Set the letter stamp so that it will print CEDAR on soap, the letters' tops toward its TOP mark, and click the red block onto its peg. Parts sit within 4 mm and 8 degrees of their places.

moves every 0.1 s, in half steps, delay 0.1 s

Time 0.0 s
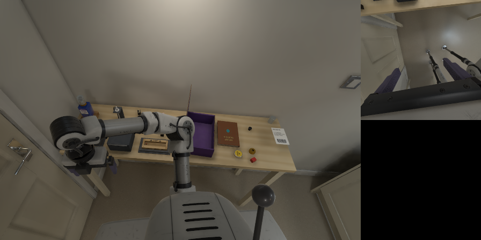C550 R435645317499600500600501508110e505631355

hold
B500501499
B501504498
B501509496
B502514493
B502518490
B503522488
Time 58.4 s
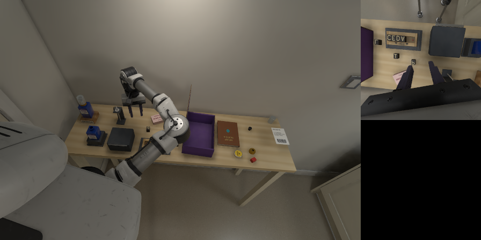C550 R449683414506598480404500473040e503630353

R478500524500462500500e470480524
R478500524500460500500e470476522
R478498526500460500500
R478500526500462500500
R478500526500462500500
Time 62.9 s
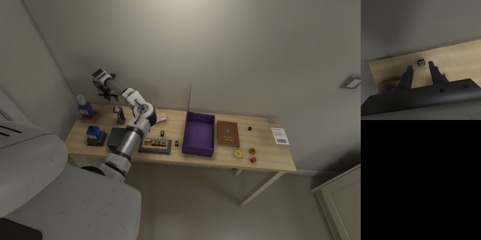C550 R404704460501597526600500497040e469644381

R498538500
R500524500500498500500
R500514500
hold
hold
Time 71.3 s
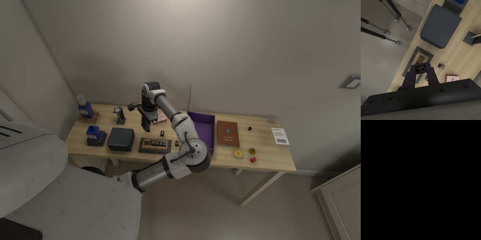C550 R463684394479597485441500581025e517624323

R500500500
hold
R500502500500502500500
R504514496500516500500
R508526493500532500500
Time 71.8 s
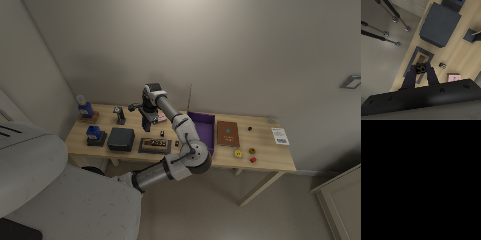C550 R463684394479597486444500583025e517624322

R510532493500540500500
R506534494500540500500
R504536496500538500500
R502538498500538500500
R504542500500540500500
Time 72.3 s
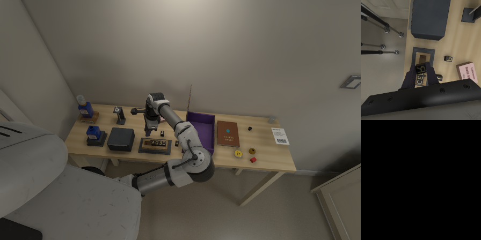C550 R465693392475597493476500597025e519624316

R502546500500538500500
R500552500500534500500
R500558502500526500500e506520502
R500552502500516500500
R500540500
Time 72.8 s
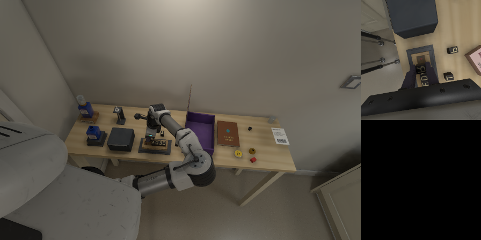C550 R466707393474597501505501600025e520626314

R498526498
R498514500
R500506500
hold
hold
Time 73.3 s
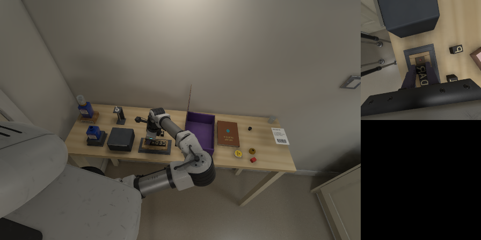C550 R466712393474597501506500600025e521629315

hold
R500500500
R502504500
R502506500
R502506500
R502506500
R502510500
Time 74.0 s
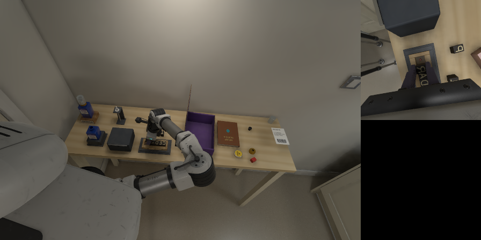C550 R466713393474597501506500600025e521630315

R500510500
R500510500
R502510500
R504508500
R504508500
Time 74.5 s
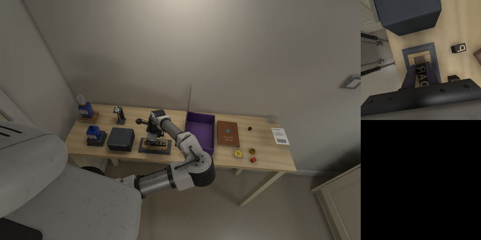C550 R466715393474597501506500600025e521631315

R504506500
R502504500
R502502500
hold
hold
R500500500500500500515
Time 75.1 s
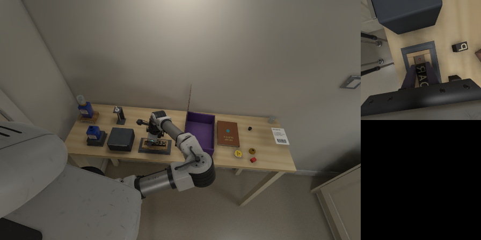C550 R467717393474597501506500600025e521632315

hold
hold
hold
R500500500
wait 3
R500486500
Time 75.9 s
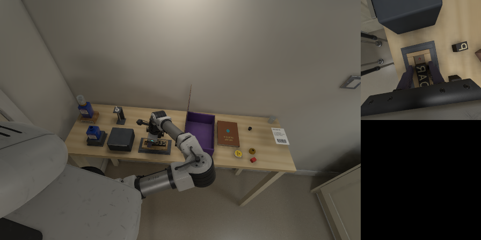C550 R467717392474597501506500600040e521632315

R502466498
R503442486500502500500
R504430468e498470452
R506440441500508498500e506492425
R510460417500514496500e505496403
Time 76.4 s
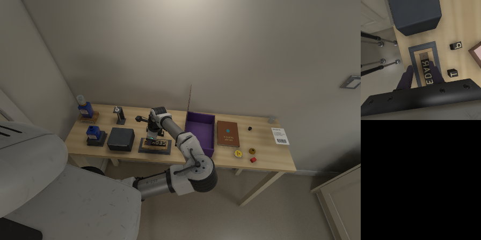C550 R467704388474597502507500600040e521626310

R514486399500520494500e497492386
R520504390498524494500e497514374
R534514393498526494500e488522369
R553516402498528494500e472510372
R576514418497528492500e463498380
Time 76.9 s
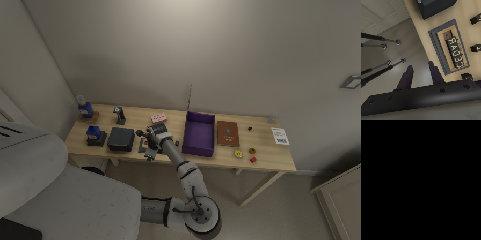C550 R474703362480598506528500596040e520628279

R591510433495526492500
R605508452496526494500
R614508465496526494500
R617506479495526492500
R617504487495526492500
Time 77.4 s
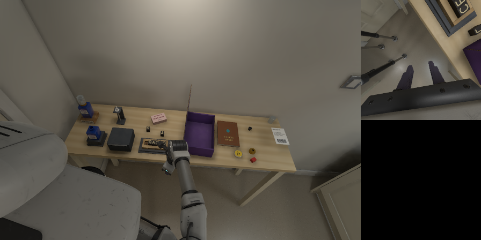C550 R500705347488599507550500587040e511628255

R618502497495526492500e504506506
R619504505496526494500
R618504519496526494500
R617504529493526492500
R611504542493526492500
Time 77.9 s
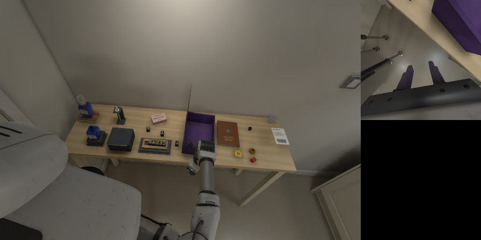C550 R531706348494600505569500572040e513629258

R606504552494526494500
R601504561496526494500
R595504567496526494500
R585504564496520494500
R573504559496512496500
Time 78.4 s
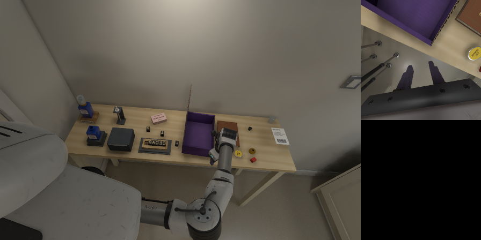C550 R558707362498600501584501554040e521631278

R553502544498506496500
R536502531
R522500520
R511500513
hold
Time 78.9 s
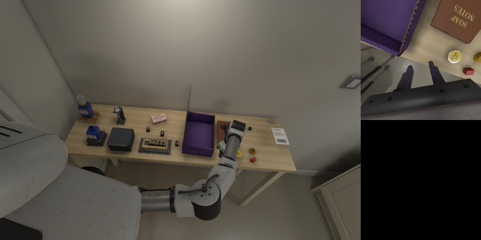C550 R569707371500600499586500551040e524635293

hold
R500500500
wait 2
B499496500
B498489500
B497481500
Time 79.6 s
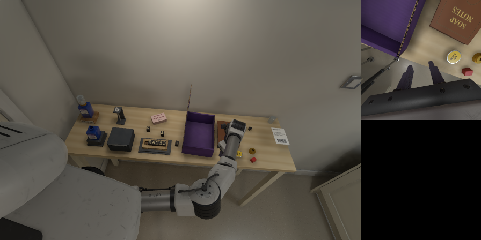C550 R569707371500600500586500551040e525635294

B496474500
B495468500
B494463500
B494460500
B494460500
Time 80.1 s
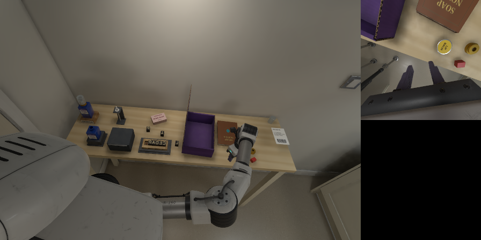C550 R582707365500600500586500551040e537635288

B494461500
B494463500
B495467500
B496473500
B497479500
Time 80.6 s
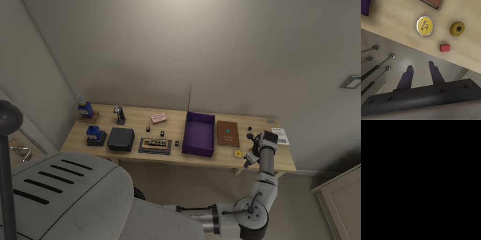C550 R601707357500600500586500551040e556635279

B498487500
hold
hold
hold
R505500514500502500500 B500499500
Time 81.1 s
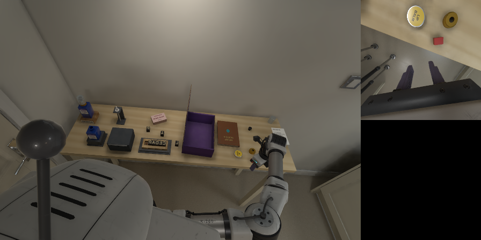C550 R606707354500600500586500551040e561635277

R514500529500504500500
R524500552500508500500
R529500568500512500500
R529504568500512500500
R524512554500508498500
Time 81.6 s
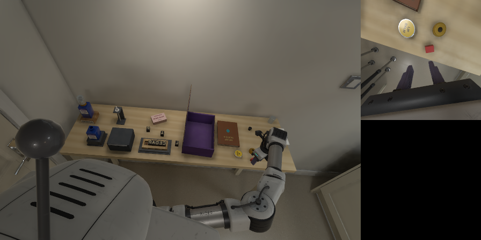C550 R610707364500600500589500546040e562638289

R514518531500504498500
R507520516
R504516504
R502512500
R500504500
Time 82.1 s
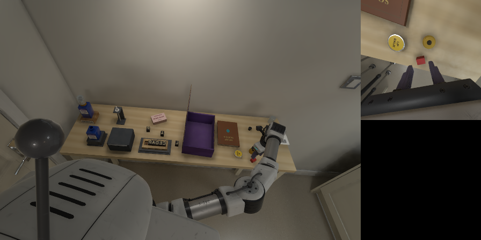C550 R614711372500600500590500543040e561643299

hold
hold
R500500500
R500502500
R498514502
R496528504
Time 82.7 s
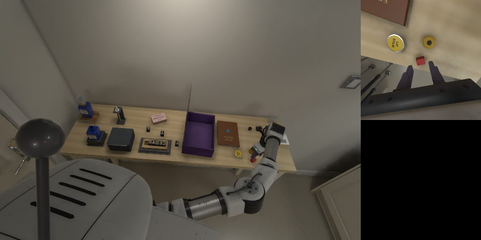C550 R614712372500600500591500542040e561643299

R496540504
R496542504500498500500
R498532502
R500516500
R500506500
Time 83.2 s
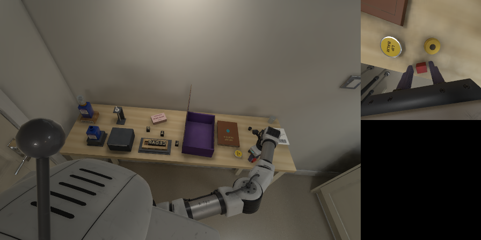C550 R613721373500600500590500543040e561648300

R500502500
hold
R500500500500500500460
hold
hold
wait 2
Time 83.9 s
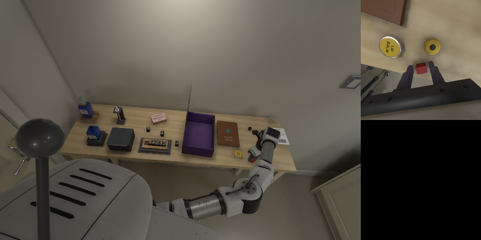C550 R613721373500600500590500543036e561648300

hold
hold
hold
R500484500
R496466498
R475446492
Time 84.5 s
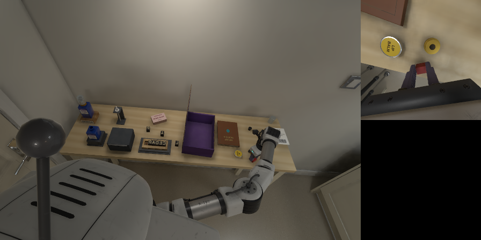C550 R613719373500600500590500543025e561648300

R451434486500498500500
R424436478500492500500
R406446473500486502500
R396458472500482502500
R391462470500480502500
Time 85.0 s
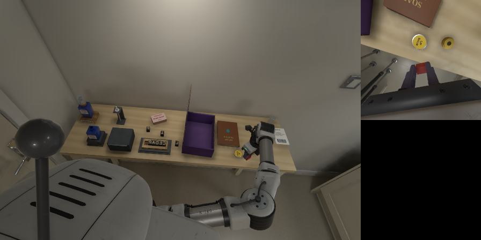C550 R596704368501600500587499549025e561634287

R389464470500478502500
R391464468498478502500
R391466470498478502500e490482453
R392466472500478502500e497504454
R391466470500478502500e493496460
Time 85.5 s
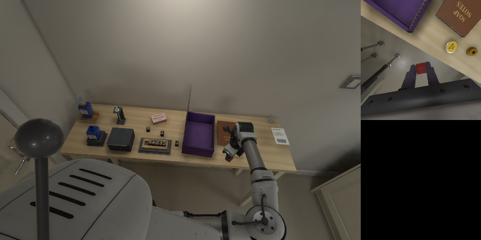C550 R568695360501600500576499565025e558624272

R389466470498476502500e496500468
R390464472498478502500e500510474
R392466474500478502500e499504482
R390468476500478502500
R388468478500478502500
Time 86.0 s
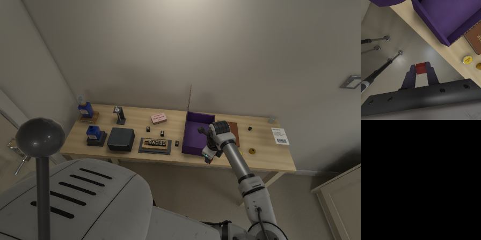C550 R540687353501600500561499579025e557624264

R387470486498478502500
R387474494498478502500e499484538
R386480505500478502500e513514563
R385484517500478502500e512510583
R388494530500478502500e502494604
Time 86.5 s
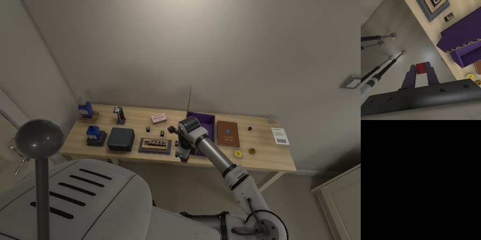C550 R510680351501600500545499590025e556620271

R393504544500478500500e489482619
R402516557500478500500
R411526567500478502500
R417534572500478502500
R421538576502478502500
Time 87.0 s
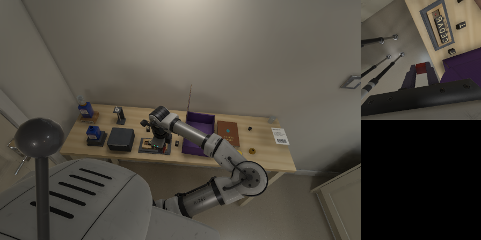C550 R484683365500600499526501597025e553617302

R428544582502478500500
R432548581502480500500e452532610
R436556579502484500500
R441564573502486502500
R452570560
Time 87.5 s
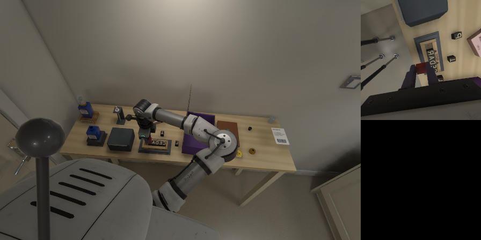C550 R466696385501600500509500600025e541623332

R465570545
R482560525500500500500
R493544513
R498528504
R500516500
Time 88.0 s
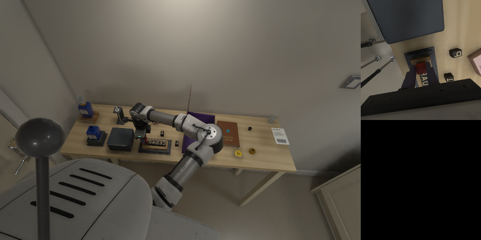C550 R459711393500600500507500600025e533632344

hold
hold
hold
R506504500
R510506499
R510508497
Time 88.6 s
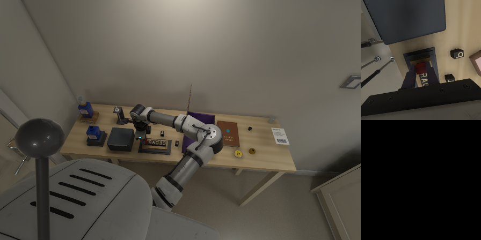C550 R460712393500600500507500600025e533633345

R506508498
R504508500
R502508500
R500508500
R500508500
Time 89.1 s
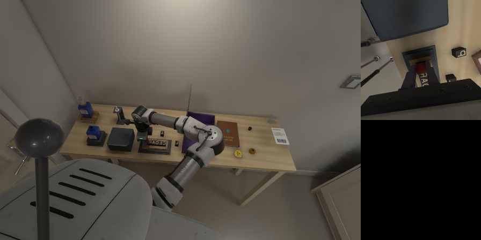C550 R461714393500600500507500600025e534634344

hold
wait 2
R500500500
R498502500
R496504500
R498506500
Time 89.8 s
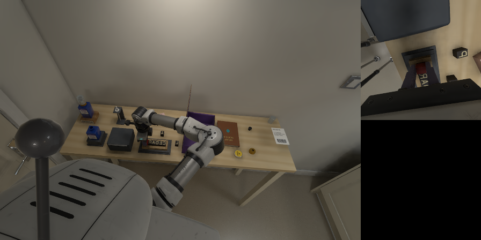C550 R461716393500600500507500600025e534634344

R500508500
R500512500
R502514500
R502514500
R502518500
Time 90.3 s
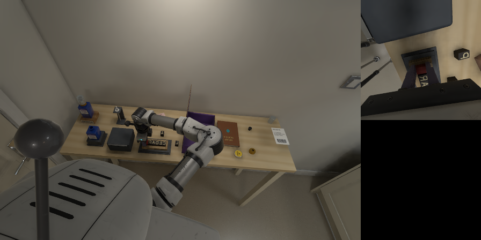C550 R460717393500600500507500600025e534635345

R502520500
R502520500
hold
hold
R502510500
R504504500500500500515
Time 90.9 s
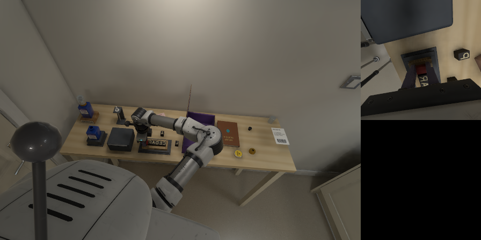C550 R460717393501600500507500600025e533635345

R502502500
hold
hold
R502500500
hold
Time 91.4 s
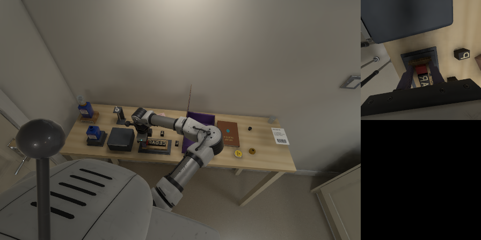C550 R461718393501600500507500600040e533635345

hold
hold
R500486500
R500470500
R500444500
R500426500
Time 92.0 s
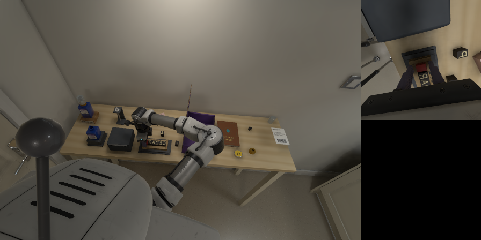C550 R461715393501600500507500600040e534633344

R500422502
R500434502e503478488
R500454500e501486492
R500470500
R500482500
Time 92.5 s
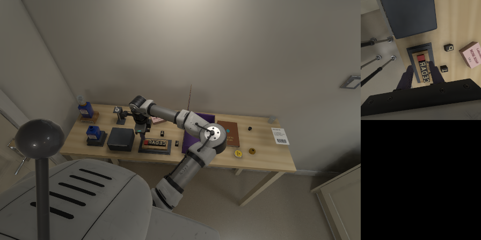C550 R461697393500600500507500600040e534626341

R500492500
R500498500
hold
hold
hold
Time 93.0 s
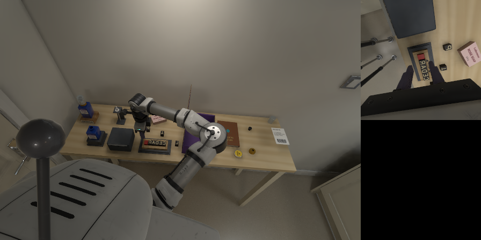C550 R461695393500600500507500600040e534625341

hold
hold
hold
hold
hold
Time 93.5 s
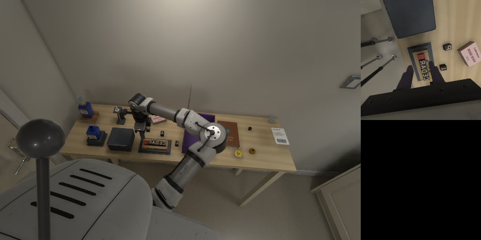C550 R461695393500600500507500600040e534625341

done
